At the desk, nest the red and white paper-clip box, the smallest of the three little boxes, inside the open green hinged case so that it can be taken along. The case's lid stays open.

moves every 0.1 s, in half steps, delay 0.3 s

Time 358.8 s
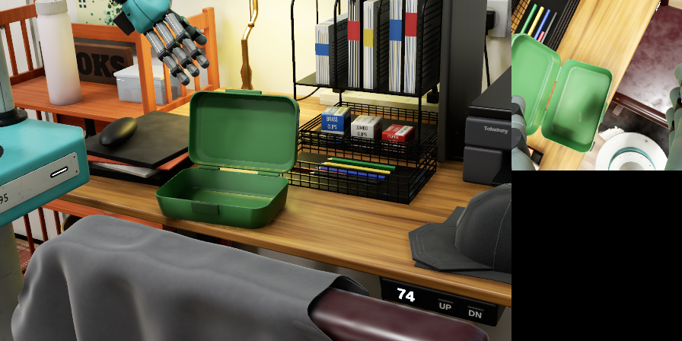C521 R477555517563577508497513401106t500436622i519562623m500562623r481562623

hold
R504500502t500503500i500496500m500496500r500496500
R512500506t500507500i500493500m500493500r500493500
R528502512500498498500t500510500i500490500m500490500r500490500
R544502520500494498500t500511499i500490499m500490499r500490499
R562502527500492498500t500510499i500489499m500489499r500489499
R578506537500492496500t500508500i500489500m500489500r500489500
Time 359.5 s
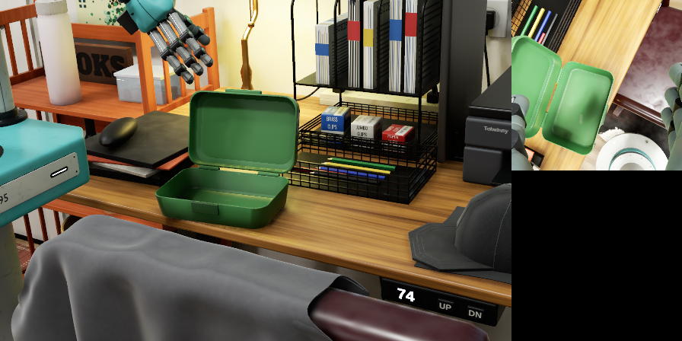C521 R480556518563577509497513401098t500442622i519555624m500555624r481555624

R586510543500488494500t500506500i500489500m500489500r500489500
R590514547498486494500t500505500i500489500m500489500r500489500
R590518551498482492500t500506500i500495500m500495500r500495500
R591524553500480490500t500508499i500495500m500495500r500495500
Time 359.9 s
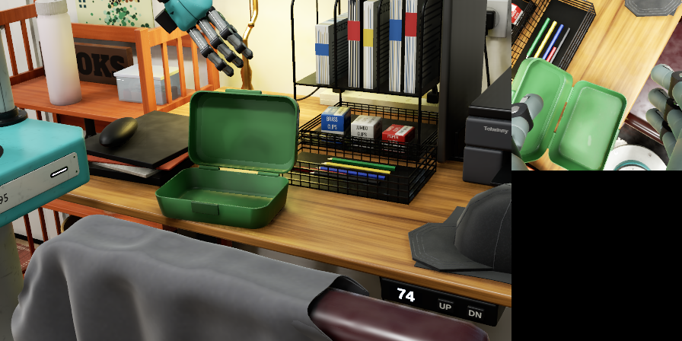C521 R497557526564576513505513401076t500452622i519543623m500543623r481543623

R587530553500478490500t500509499i500497500m500497500r500497500
R583534557498474488500t500501500i500498500m500498500r500498500
R579538559498472486500t500509500i500492500m500492500r500492500
R573544559498470486500t500501500i500499500m500499500r500499500
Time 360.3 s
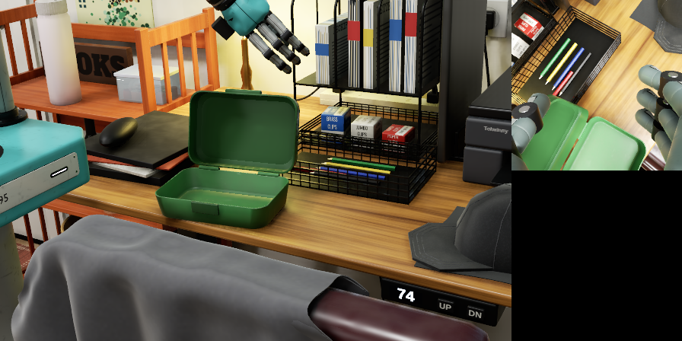C521 R516563538566572522520511403062t500459622i519536623m500536623r481536623

R569548559498468486500t500504500
R561552557498468486500t500505500i500499500m500499500r500499500
R553552555498466486500t500502500i500501500m500501500r500501500
R549554554500466484500i500501500m500501500r500501500
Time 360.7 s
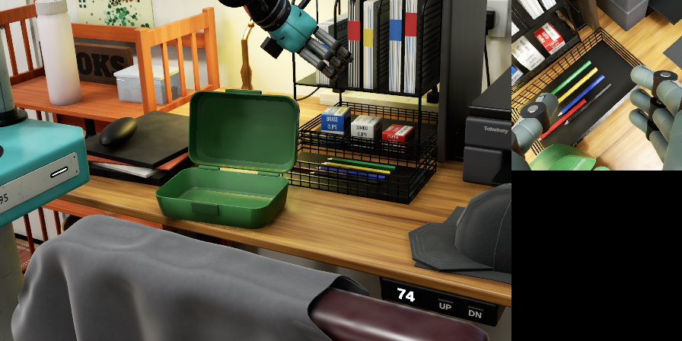C521 R533572551566566536543506410055t500462622i519533623m500533623r481533623

R542554552500466484500
R536556550498466486500
R532556548498468486500
R530556546498468486500
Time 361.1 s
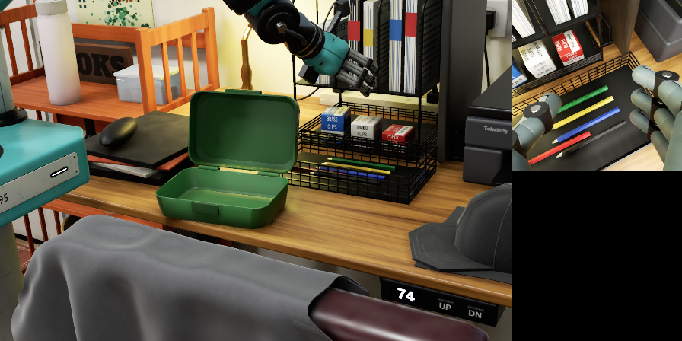C521 R543584564562560551565499424054t500465622i519533623m500533623r481533623

R524552544498468486500
R520548538500472488500
R514538530500478490500
R508524518500486494500
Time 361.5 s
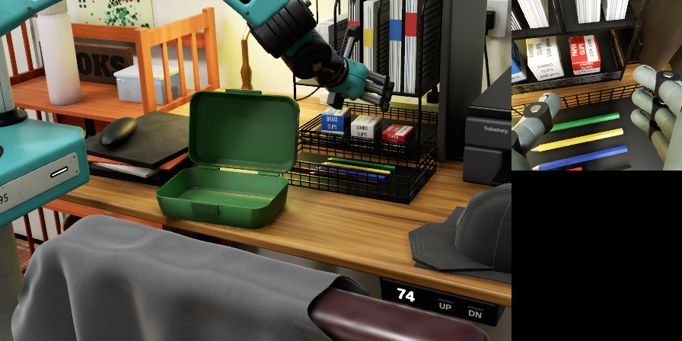C521 R550597575553555565581490442054t500465622i519534623m500534623r481534623

R504512510500494496500
R502506504500498498500
hold
hold
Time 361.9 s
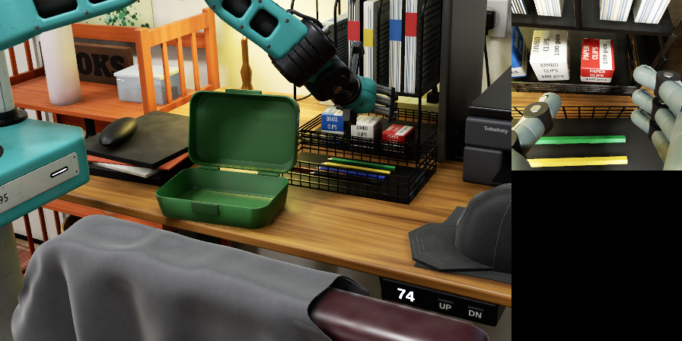C521 R552603579548553570586486452054t500465622i519534623m500534623r481534623

hold
R504504502
R508510508500500496500
R514520516500498492500
R522528522500498490500
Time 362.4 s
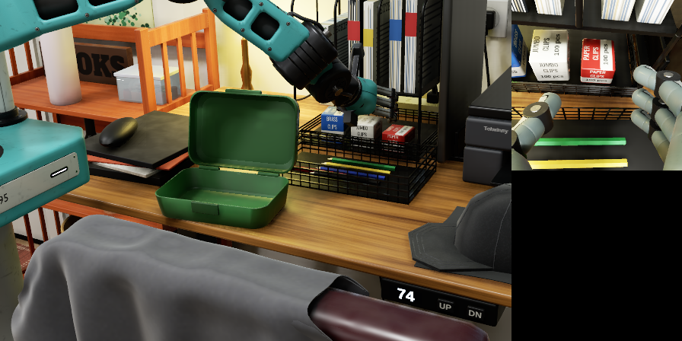C521 R552603580548553570587486452054t500465622i519534623m500534623r481534623

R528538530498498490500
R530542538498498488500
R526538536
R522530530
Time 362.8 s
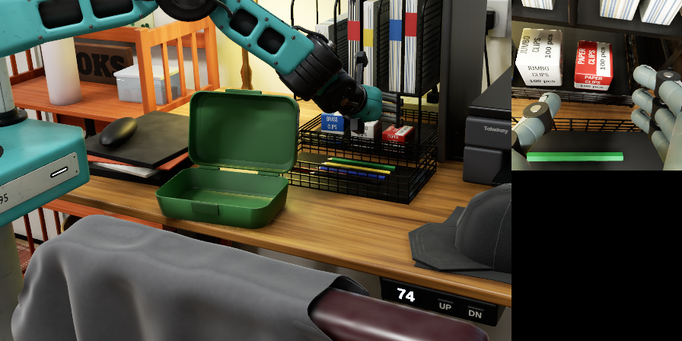C521 R557609585550550571586480454054t500465622i519534623m500534623r481534623

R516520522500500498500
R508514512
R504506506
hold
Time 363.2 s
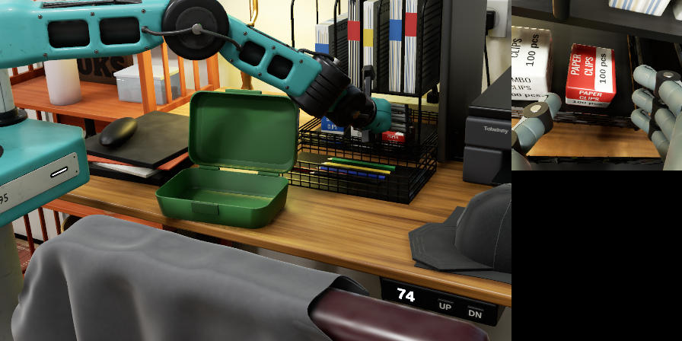C521 R561616591551548571586476454054t500465622i519534623m500534623r481534623

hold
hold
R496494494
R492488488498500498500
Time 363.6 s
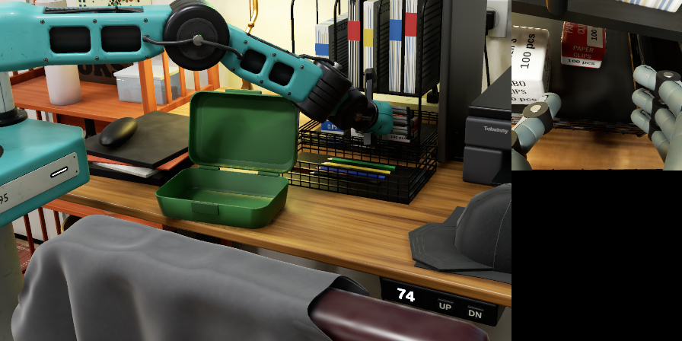C521 R562617592551548571586476454054t500465622i519534623m500534623r481534623

R486476478496500498500
R480468466492498496500
R476462460484496492500
R476462460478494490500
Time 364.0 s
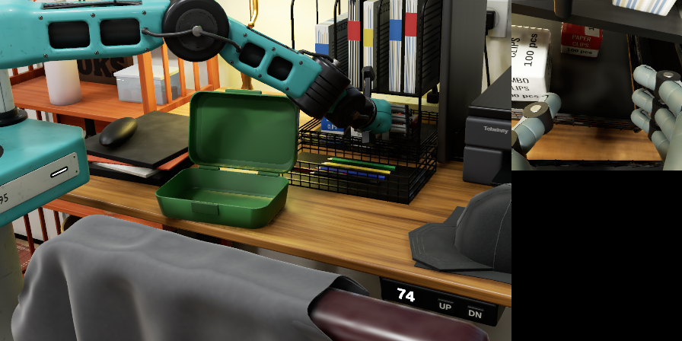C521 R560614590552549570585475454054t500465622i519534623m500534623r481534623

R482468466472492488500
R486480474468492488500
R488486480466492488500
R490488482468492486500
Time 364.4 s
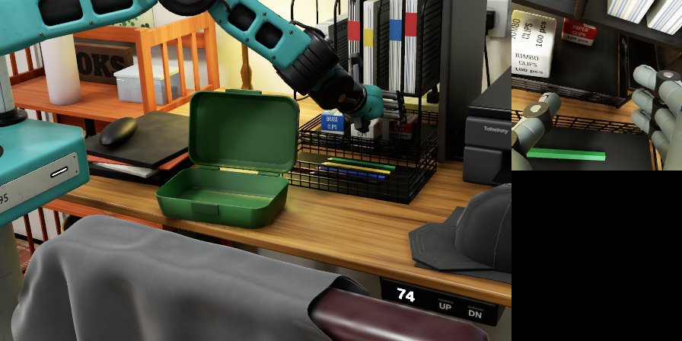C521 R556606581553555564585462463054t500465622i519534623m500534623r481534623

R492490484468492486500
R492492486468492486500
R492492490468492484500
R494492492468494484500
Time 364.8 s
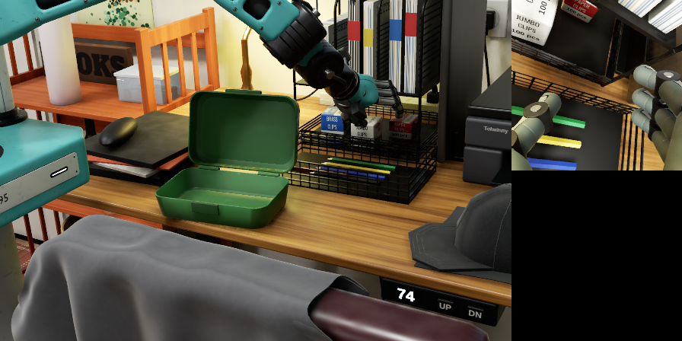C521 R553604576556564553582446480054t500465622i519534623m500534623r481534623

R494494494468494484500
R496496496468492484500
R496498494468494486500
R494498496468494484500
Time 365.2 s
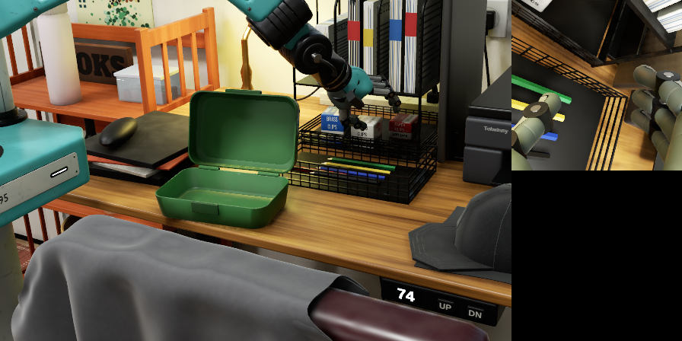C521 R552602574561568540575434500054t500465622i519534623m500534623r481534623

R494498498470494484500
R496500498472494486500
R498500498480496490500
R500500498488498494500
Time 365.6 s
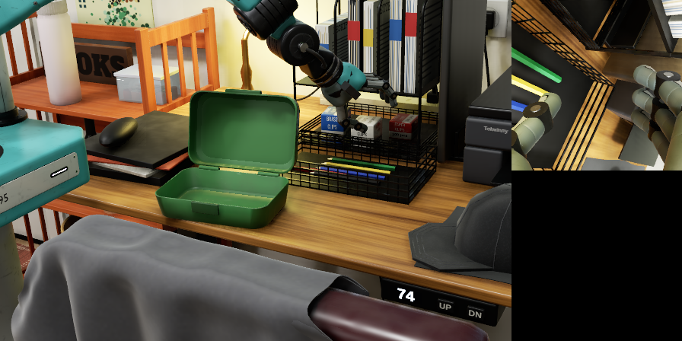C521 R551601573567569527566428520054t500465622i519534623m500534623r481534623

R500500500
hold
hold
Rt500504501i500499501m500499501r500499501
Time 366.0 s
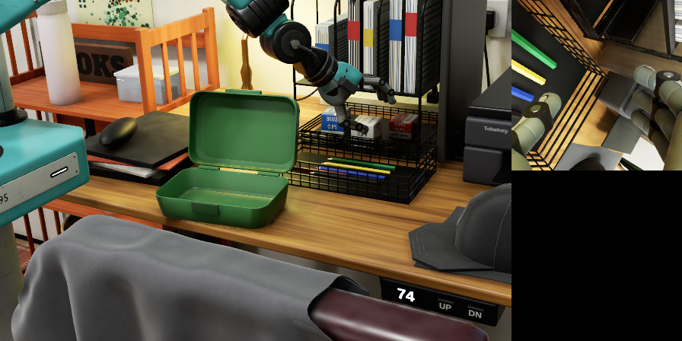C521 R551601573570568522562427530054t500465622i519534623m500534623r481534623

Rt500517504i500493504m500493504r500493504
Rt500536503i500484507m500484507r500484507
Rt500552495i500478506m500478506r500478506
Rt500556485i500478504m500478504r500478504
Rt500542484
Rt500527486
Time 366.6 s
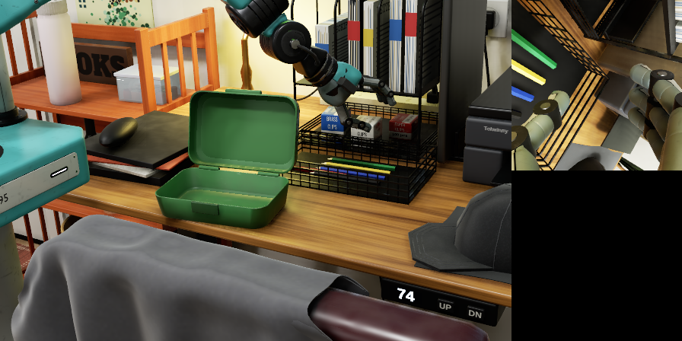C521 R551601573570568521562427529030t500482626i519527629m500527629r481527629

Rt500517489m500488499
Rt500514490m500485499
R500502502t500512490
R504506508498500498500
